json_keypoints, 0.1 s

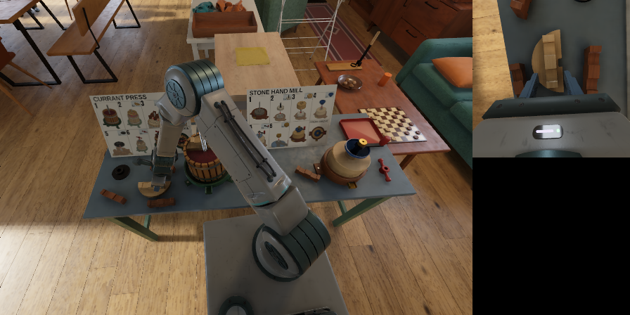R 408 425 56, 5 40 -92, 99 -11 0, 52. Base. Head -8 57. Camera -7 140 819, 54 -8 -84, -15 -99 0
{"arm": {"points": [402.6, 376.8, 165.8, 372.5, 428.5, 55.8, 443.6, 420.7, 55.9]}, "base": [0.0, 0.0, 0.000], "head": [-0.147, 0.989]}

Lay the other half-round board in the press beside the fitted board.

{"arm": {"points": [403.0, 379.8, 150.5, 373.0, 431.6, 40.5, 444.1, 423.9, 40.8]}, "base": [0.1, 0.0, 0.000]}
